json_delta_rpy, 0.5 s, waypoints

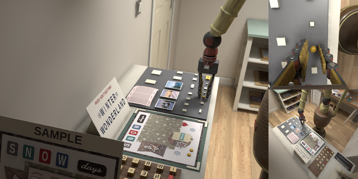R 448 -131 38, -1 0 -100, -100 1 1, 23. Base. Camera 415 1258 729, 24 -86 -45, -96 -29 4

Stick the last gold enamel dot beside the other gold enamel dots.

{"arm": {"position": {"x": 0.3, "y": 0.7, "z": 0.0}, "rotation": {"roll": 0.0, "pitch": 0.1, "yaw": 0.0}, "grip": 0.07}, "base": {"forward": 0.0, "left": -0.2, "turn_left": 0.0}}
